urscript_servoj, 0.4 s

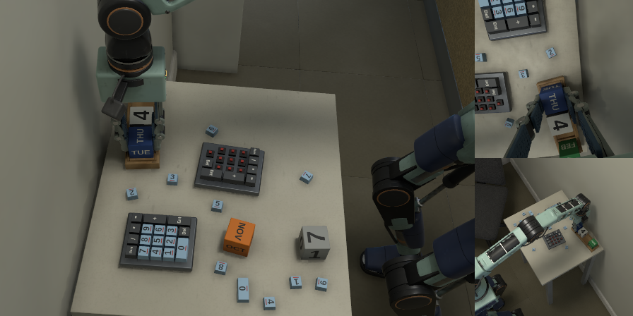R joints -1 68 11 52 -12 60 95, 693 66 53, 0 -1 -100, 99 10 0, 39. Torso joints 380. Camera 564 632 800, -4 -58 -81, -100 -3 6
servoj([-0.0193, 1.1918, 0.1901, 0.9105, -0.2107, 1.0546, 1.6643])
rq_move(183)
set_torso([0.380])

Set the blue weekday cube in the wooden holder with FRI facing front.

servoj([-0.0195, 1.1920, 0.1897, 0.9123, -0.2111, 1.0522, 1.6648])
rq_move(137)
